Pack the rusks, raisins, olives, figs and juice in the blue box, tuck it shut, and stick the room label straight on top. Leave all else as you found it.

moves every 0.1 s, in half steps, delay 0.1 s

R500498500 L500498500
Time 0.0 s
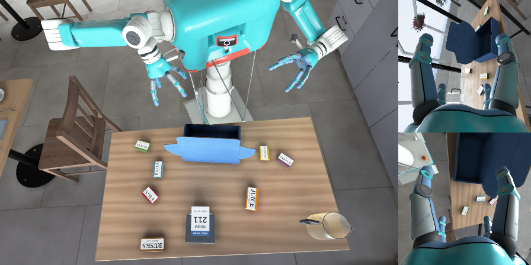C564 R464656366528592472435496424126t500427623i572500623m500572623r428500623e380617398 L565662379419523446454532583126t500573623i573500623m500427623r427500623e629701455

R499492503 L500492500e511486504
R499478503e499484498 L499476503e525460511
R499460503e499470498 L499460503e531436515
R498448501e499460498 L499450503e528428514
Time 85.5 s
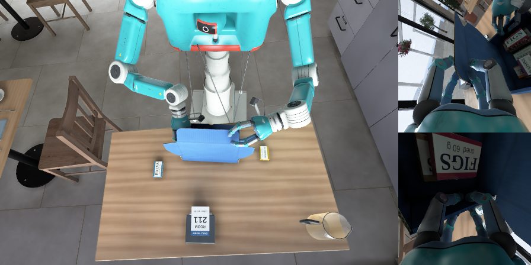C564 R467716341501582443431460440012t500488623i511500622m500513622r489500622e405680409 L515668323406526476485531594022t500517623i518500623m500481624r484500623e594686396

L500514509446510491500
L500516509448510490500
L499516507448508490500i498500501r497500501
L499518507445508489500i498500501r496500501
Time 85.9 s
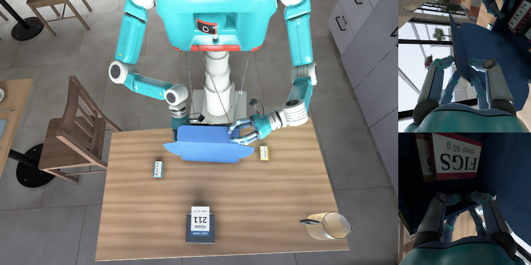C564 R467716341501582443431460440012t500488623i511500622m500513622r489500622e405680409 L516671325406520473493566575021t500517623i519500623m500483624r484500623e595689400

L498518505445508489500i498500500
L497518503448510490500
L498518501448510490500
L498518501449508490500r495500501
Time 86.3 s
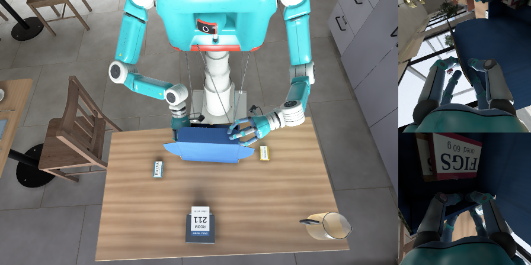C564 R467716341501582443431460440012t500488623i511500622m500513622r489500622e405680409 L516674326406515471501590544021t500517623i516500624m500483624r484500623e595692404

L500516500455508492500
L499512498467508495500r496500500
L499502498500502500500
L498494501531496506500t500503500i505500500m500497500r494500500
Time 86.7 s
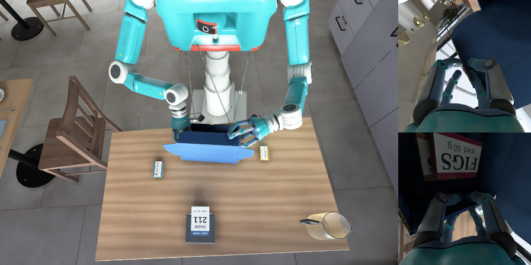C564 R467716341501582443430460441012t500488623i511500622m500513622r489500622e405680409 L516676326405511471507599513021t500517623i516500623m500483624r482500624e593694406

L499490503550494509500t500504500i506500500m500496500r494500500
L499486503559492511500i507500500r494500500
L500486500564490511500i506500500
L500486500565490513500t500503500i508500500m500496500r493500500
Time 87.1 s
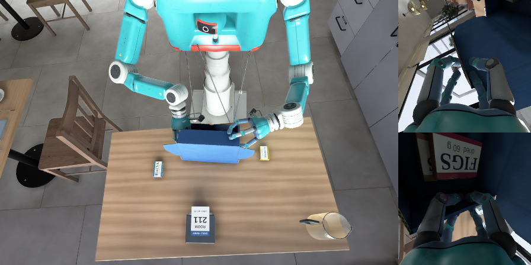C564 R467716341501582443431460441012t500488623i511500622m500513622r489500622e405680409 L516675326405514471500591542027t500521623i519500623m500480624r478500623e594693404

L498486501565490513500i507500500r494500500
L497484499563488514500r495500500
L498484496562488512500r501500501
L503486497559490511500i501500501r503500501
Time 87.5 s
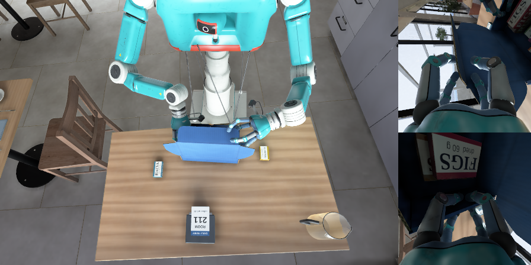C564 R467716341501582443431459441012t500488623i511500622m500513622r489500622e405680409 L516672325406519472488560579033t500523623i527500622m500476624r472500623e595690402

L523488497543492509500i498500501r504500500
L545492498527494508500i497500501
Rm500477484r518500489 L552494499515496504500i496500500
L545496498507498501500
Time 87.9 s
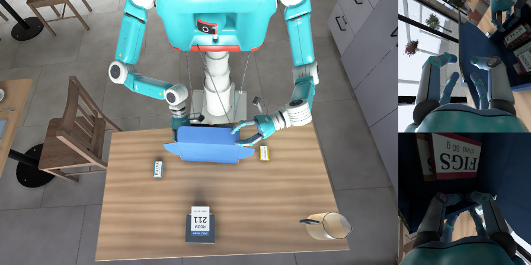C564 R467716341501582443431459441012t500488623i511500622m500513622r489500622e405680409 L520670324406522473480529593034t500524623i527500623m500476624r475500623e597688400

L528496499
hold
hold
hold
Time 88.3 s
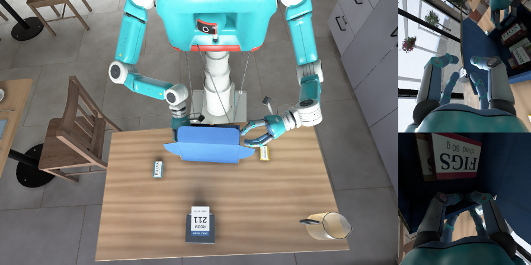C564 R467716341501582443431459441012t500488623i511500622m500513622r489500622e405680409 L527670324406522473479526594034t500524623i524500623m500476624r475500623e601688401

Rt500509495i490500495m500487493r510500495 L512492501495506493500i499500500m500501500r501500500
Rt500500501i499500500m500499500r501500500 L523486503490512487500
Rt500499500i501500500m500502500r498500500 L527486501487514480500r501500500
Rt500498500i503500500m500503500r498500500 L523488498483518477500
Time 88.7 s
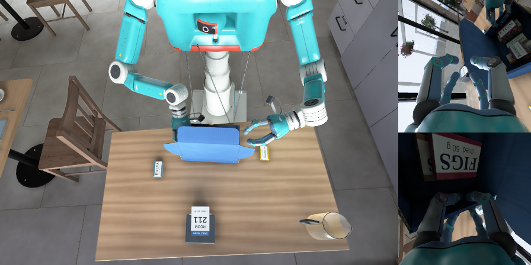C564 R467716341501582443431459440014t500486624i512500623m500514623r488500623e405680409 L530669324407527477486532594033t500524623i523500623m500476624r476500623e602685399

Rt500497499i503500499m500503499r497500499 L521490497482520475500
Rt500492499i509500500m500508500r491500500 L520494496482520475500
Rt500489499i511500500m500511500r489500500 L517496495482520475500
R501492502t500496500i505500501m500505501r495500501 L516498491482520475500
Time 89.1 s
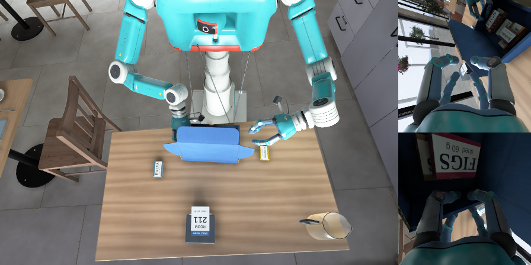C564 R467715341501582443431459440026t500480623i518500622m500519622r482500622e405680409 L534668323410542485507545589033t500524623i523500623m500477624r476500623e606678393

R502472505t500499501i503500501m500502501r497500501 L512502488482520475500
R507448510499498498500 L510504489482518475500
R508436512497486499500i501500500r499500500 L508506488481518476500
R504434514498474501500e471466489 L508506488481520476500
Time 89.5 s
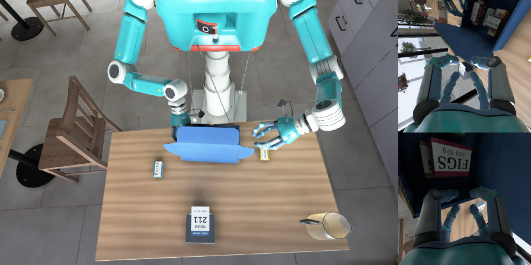C564 R468708342503582443432460439033t500477623i522500623m500523623r478500623e404678408 L537670320418556491528554580033t500524623i523500623m500477624r476500623e606670388

R499438512498466501500e462460493 L505510487482520475500
R495442509496462500500e458464499 L504512485483518477500
R492448506495462498500e456466504 L505516487488512483500
R487450501497464497500 L504516489
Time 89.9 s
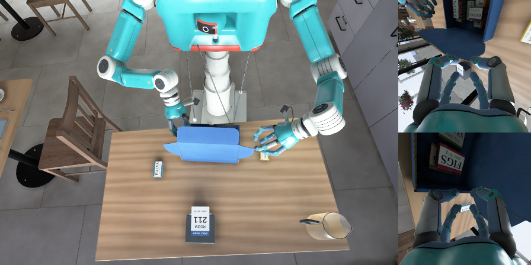C564 R468696344518580443450458425033t500477624i523500623m500523623r477500623e397671407 L538673317428569493548557567033t500524623i523500623m500477624r476500623e604664383

R482454499497464499500 L504510494499502498500
R481458497497464499500 L501502497
R479460496495464498500
R477464493495464498500 L499496503
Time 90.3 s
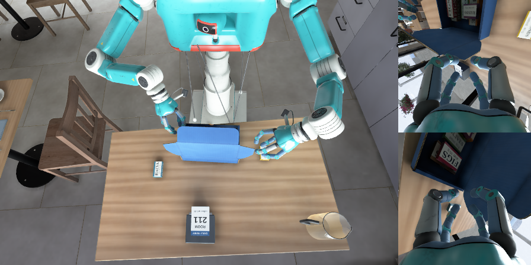C564 R464687343533579449471457415033t500477624i523500623m500523623r477500623e388663409 L538676316429570494550556565033t500524623i523500623m500477624r476500623e603663382

R476466491495462498500
R475468487494462496500
R473472484494464496500
R472474482492464497500
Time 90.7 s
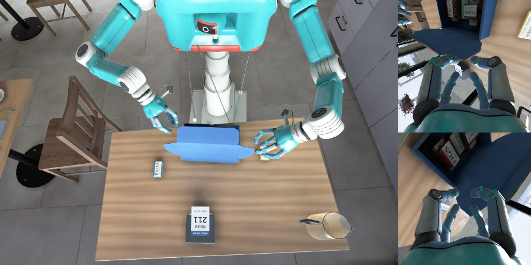C564 R459680341549576457494453412033t500477624i523500623m500523623r477500623e381657412 L538675316429570494550557565033t500524623i523500623m500477624r476500623e603663382

R471476480493464499500
R471478478493464499500
R473482473492464497500
R474486466490464498500
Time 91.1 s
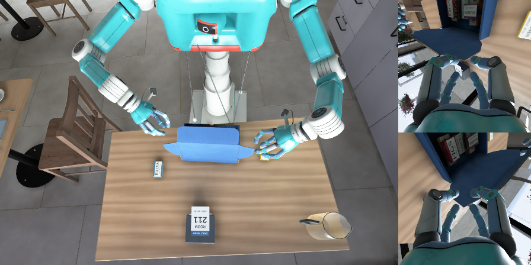C564 R453675336560573468517449416033t500477624i523500623m500523623r477500623e380654412 L538675316429570494550557566033t500524623i523500623m500477624r476500623e603663382

R476494460490464498500
R481500458493466499500
R493506464496476500500
R503506472496488500500
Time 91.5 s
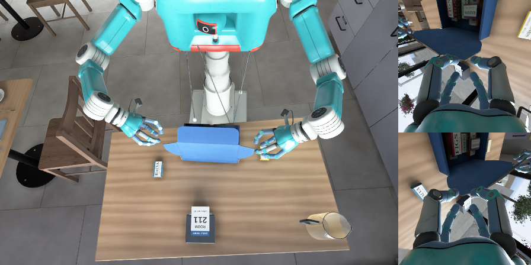C564 R449675328568570480536444425033t500477624i523500623m500523623r477500623e385653406 L538675316429570494550556566033t500524623i523500623m500477624r476500623e603663382

R502504486
hold
hold
hold
R513514499500498500500 L487506501498502501500
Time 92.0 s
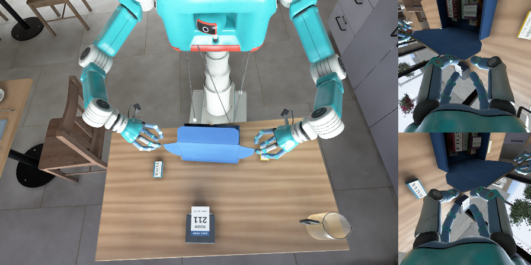C564 R449676325569570481538443427033t500477624i523500623m500523623r477500623e389653402 L538675316429570494550557566033t500524623i523500623m500477624r476500623e603663382

R524532496 L475514502498504501500
R531536495 L471520504
R530528500 L476520504
R521516502 L478520505
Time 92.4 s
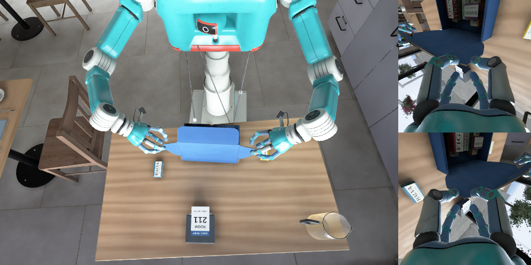C564 R453682324569570482539443428033t500477624i523500623m500523623r477500623e392656401 L534678316429570495551557564033t500524623i523500623m500477624r476500623e601664382

L482516504
L488508503
hold
L499498503
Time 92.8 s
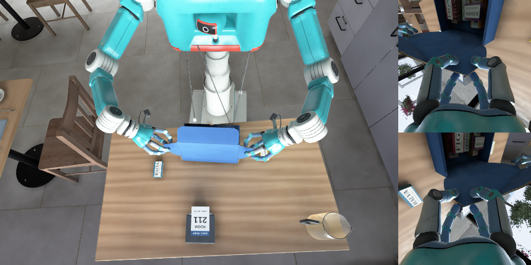C564 R456684324569570482539443427033t500477624i523500623m500523623r477500623e393657401 L530682316429570495551557564033t500524623i523500623m500477624r476500623e599666382

Rt500505500i496500500m500495500r504500500 Lt500495500i496500500m500505500r504500500
Rt500506500i495500500m500494500r505500500 Lt500494500i495500500m500506500r505500500
Rt500506500m500494500r505500500 Lt500494500i495500500m500506500r505500500
Rt500506500i495500500m500494500r505500500 Lt500494500i495500500m500506500r505500500
Rt500506500i495500500m500494500r505500500 Lt500494500i495500500m500506500r505500500
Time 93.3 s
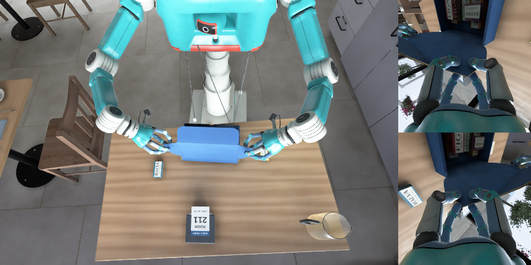C564 R456684324569570482539443427023t500482624i519500623m500519624r481500623e393657401 L530683316429570495551557564023t500518624i519500623m500482624r480500623e599667382

Rt500506500i495500500m500494500r505500500 Lt500494500i494500500m500507500r506500500
Rt500506499i495500500m500493499r505500500 Lt500494500i494500500m500507500r506500500
Rt500506499i495500500m500493499r506500500 Lt500494499i494500499m500507499r506500499
Rt500501500i495500500m500494500r506500500 Lt500494500i494500500m500507499r506500500
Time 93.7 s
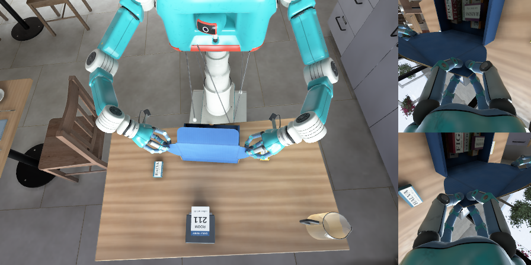C564 R456684324569570482539443427009t500489624i514500623m500512624r487500623e393657401 L530682316429570495551557564009t500511624i513500624m500488624r486500624e599667382

Ri494500500m500499500r506500500 Lt500499500i494500500m500502499r506500500
Rt500500499i494500500m500500499r506500499 Lt500500499i495500500r501500500
Rt500507497i493500496m500491495r508500496 Lt500492495i492500495m500512494r508500495
Rt500516491i481500487m500477486r520500486 Lt500482489i480500485m500525484r521500485
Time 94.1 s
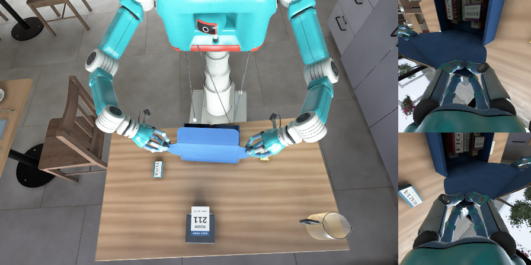C564 R456684324569570482539443427007t500489624i509500624m500510624r491500625e393657401 L530682316429570495551557564006t500510624i509500625m500490625r490500624e599667382

Rt500523485i471500476m500468476r530500475 Lt500476483i471500474m500534473r531500475
Rt500523483i469500472m500467472r532500472 Lt500475482i469500473m500534471r531500474
Rr531500473 Lt500476483r530500475
R499496503498500501500i469500473m500468473 Lt500477483
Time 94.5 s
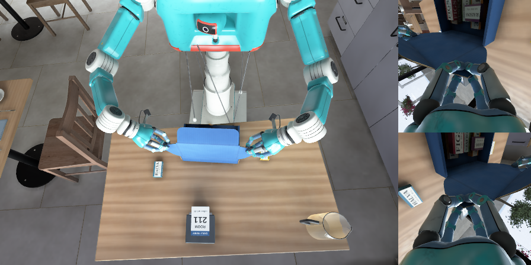C564 R456684324569570482539443427001t500493623i508500623m500507623r493500623e393657401 L530683316429570495551557564000t500506623i507500623m500493623r493500622e599667382

hold
hold
R500496504500506500500 L502496504499494498500
R499496507502514499500 L501496508502486499500
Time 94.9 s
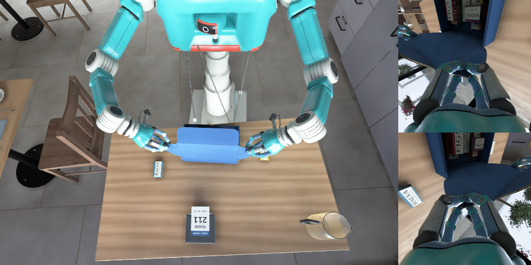C564 R456684324569570482539443428000t500493622i508500623m500507623r493500623e393657401 L530683316429570495551557564000t500506623i507500623m500493623r493500622e599667382

R499496513502524499500 L502496514503478501500
R501496517504530500500e471500524 L501496517503472501500
R503496516506532499500e473496523 L499498518504468500500
R505496515505532498500 L498498516504468500500
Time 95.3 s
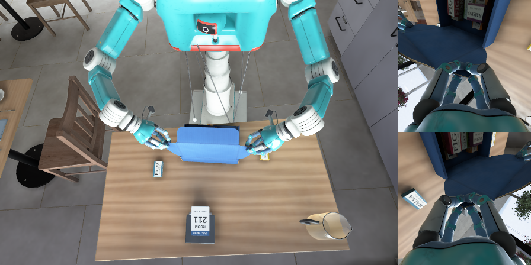C564 R456684326566570473527445421000t500493622i508500623m500507623r493500623e389658405 L530682318430570486541556572000t500506623i507500623m500493623r493500622e602670386

R505496515503532497500 L497498517504468500500
R507496516503532497500 L495498518504468500500
R507496516505532496500 L493498518505468502500
R509496516505532496500 L492498517505468502500
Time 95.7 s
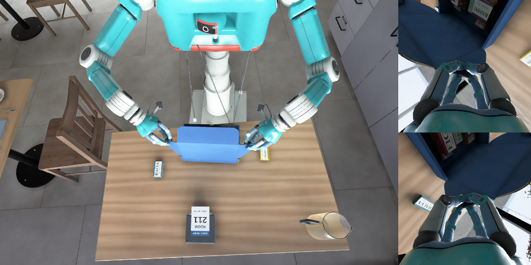C564 R457684328559570460507447416000t500493622i508500623m500507623r493500623e385658409 L530683321435570472522553582000t500506623i507500623m500493623r493500622e605674390

R511496515505532496500 L492498517505468502500
R513496514505532496500 L489498516503468503500
R514496511505532496500 L489498516504468505500
R514496511505532496500t500521485m500469475 L487498515504470505500
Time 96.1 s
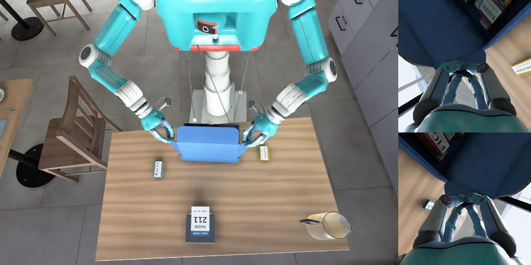C564 R459684331551570450485449415000t500493622i508500623m500507623r493500623e384660411 L529682324442570459500551586000t500506623i507500623m500493623r493500622e605678393

R516496511504530494500 L484498514504470505500
R516496511503530492500 L484498514504470505500
R517496510502530490500 L482498514505472507500
R519496509502528490500i469501472 L482498513506472508500
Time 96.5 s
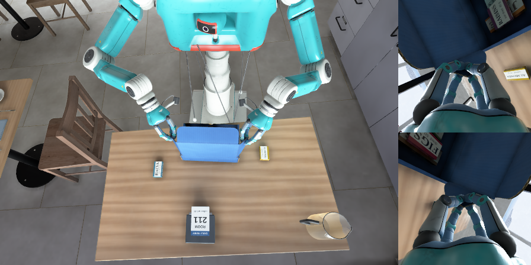C564 R461684333540570441464452420000t500493622i508500623m500506623r493500623e386663411 L527682326450570448478548585000t500506623i507500623m500493623r492500622e602681395

R518496507504528489500 L481498511504474509500
R520498506504528489500 L479498512504474509500
R522498505501526488500e526520490 L477498512504474509500i469500472m500532472
R522498505501526488500 L476498511502474510500
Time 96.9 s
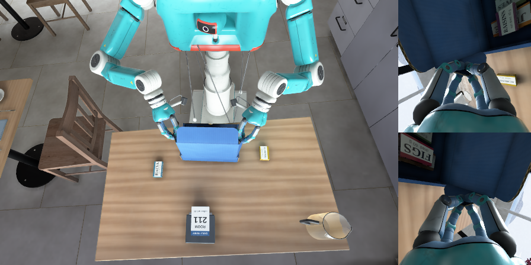C564 R463684334530569434445456429000t500493623i508500623m500506623r493500623e391668410 L525682327459569440458544580000t500507623i507500623m500493623r492500622e596685396

R524498505501526488500 L475498507501474513500
R523498503501526488500 L475498507501476513500
R523498503499524487500 L475498507501476513500
R525498502499524487500 L474498505500476511500
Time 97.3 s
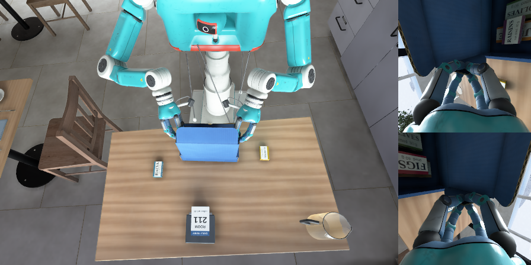C564 R466684334519568429428460443001t500492623i509500623m500506623r493500623e397672407 L522682328469568433439540569001t500507623i508500623m500493623r492500622e589688397

R523498503499520487500 L476498504500480511500
R521498502498514490500t500523483i467500470m501470475 L477498503498486510500
R517502510490506493500 L483502510491496509500i467501471m501532473r529501476
R515506520483498497500 L487506521484502507500
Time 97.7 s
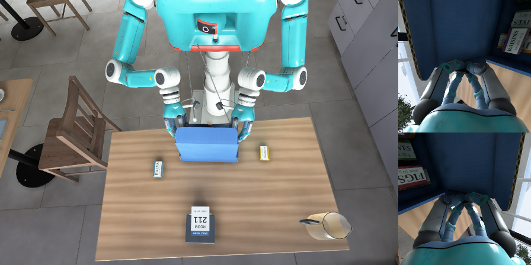C564 R468684334509566425417463457001t500491624i509500623m500506623r493500623e404676406 L520683328478566428426536557001t500508624i508500623m500493623r492500622e582690398

R515512528475494498500 L489512529475504507500
R514516531471494498500e484532542 L490516533470506507500
R515520533469494499500e486534548 L491520535468506506500i467501470m501532474r529501477
R516522530467494499500e490538551 L490524533468506506500i467501470m501532474r529501477
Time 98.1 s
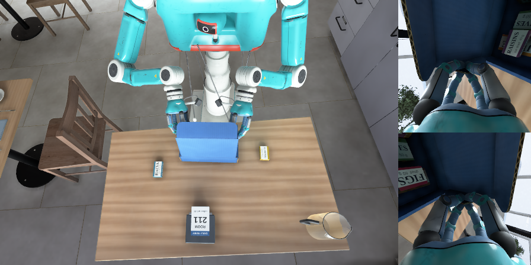C564 R468686338507553415417456465001t500491624i509500623m500506623r493500623e402681412 L520685333478553418424544549001t500508624i509500623m500493623r492500622e586696406

R514524531467494499500e491538554 L490526531468506506500i467501470m501532474r529501477
R515526528467494499500m501470476e493536553 L491528528468508507500i467501470m501532474r529501477
R514526527467494499500e498532554 L490530526468508507500i467501470m501532474r529501477
R514528527468494501500e499532553 L492532526469506505500i466501470m501531474r529502477
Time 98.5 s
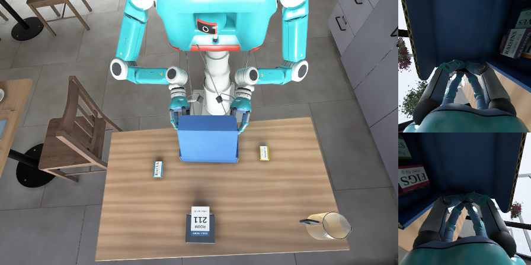C564 R469691344506531405418447478002t500491624i509500623m500507623r493500623e400689423 L521689339477530408423553537001t500508624i509500623m500493623r492500622e592702420

R515530524468492501500e502528549 L491534524469506505500i466501470m501531474r529502477
R513532520468492501500i466500469m501470476e504524544 L490534522469506505500i466502469m501531474r529502477
R514530518472492501500m501470476 L490532517471506504500i466502469m501531474r529502477
R513524514477494503500m501470476 L490528513477506502500i466502469m502531474r529502477
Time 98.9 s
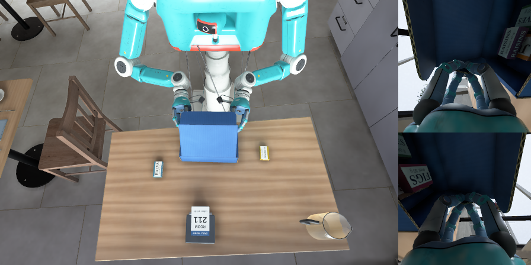C564 R469697348506507400419442491002t500491624i509500623m500507623r493500623e401695434 L521695343477507403422559523001t500508624i509500623m500493623r492500622e594706434

R510514509489496509500m501470476 L493518510489504494500i466502469m502531474r529502477
R507506506500500515500m502470476 L495508504499502487500t501475481i466502469m502531474r529502477
R503502503504502518500m502470476 L496504502502496484500t501475482i466502469m502531474r529502477
R503500503504502518500m502470476 L499504503501492482500t501475482i467502469m502531474r529502477
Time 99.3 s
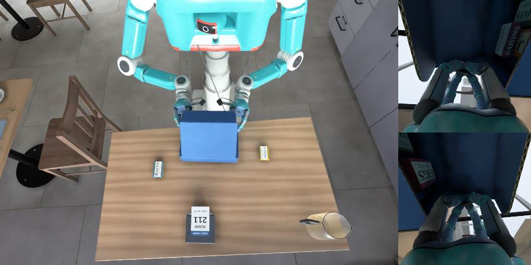C564 R469700350504498400423436498001t500492623i509500623m500507623r493500623e402697438 L522698345478498403425564515001t500508624i508500623m500493623r492500622e592707440

R503500501503504516500t501523483m502470476r531499473 L499504503502488484500t501476482i467502469m502531474r529502477
R503500501503504512500m502470476r531499473 L499502503501488488500t501476482i468502470m502532474r529502477
R504500500503502507500t501522483i468499470m502470476r531499473 L498502501501494493500t501476482i468502470m502532474r529502477
Rm502470476r531499473 L498504501t501476482i468502470m502532473r529502477
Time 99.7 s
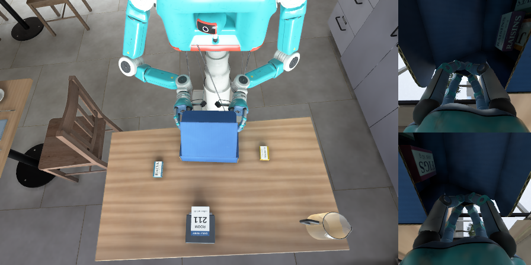C564 R468700351499499400430428501000t500493623i507500622m500507623r493500623e404698437 L522698345488499401431572508000t500507623i507500622m500493623r493500622e588708441

R504498500m502470476r531499473 Lt501476482i468502470m502532473r528502477
Rt501522484m502470476r531499473 Lt501476482i468502470m502532473r528502477
Rt501521485i469499472m502471478r530499475 L496504502t501476482i468502470m502532473r528502477
R503500501t500511494i483500489m501485491r516500490 L498504501t501476482i468502470m502532473r528502477
R498500501t500499500i500500501m500500501r500500501 L501504502t501476482i468502470m502532473r528502477
Rt500498500i502500500m500502500r498500500 L503504501t501476482i468502470m502532473r528502477
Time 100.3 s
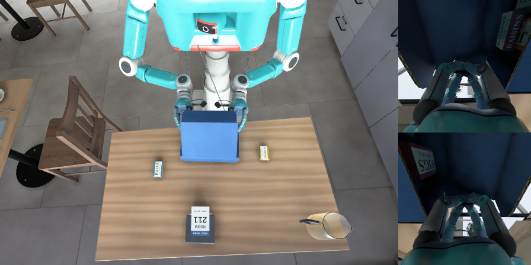C564 R468700351499500400431428501001t500493623i508500622m500507623r493500623e404698437 L523698345488499401431572508000t500506623i507500622m500493623r493500622e588708441

Rt500498499i502500499m500503499r497500499 Lt501476482i468502470m502532473r528502477
Rt500497499i503500499m500504499r497500499 Lt501476482i468502470m502532474r528502477
Rt500491500i509500500m500510500r490500500 Lt501476482i468502470m502532474r528502477
R498498501t500487500i513500500m500514500r486500500 Lt501476482i468502470m502532474r528502477
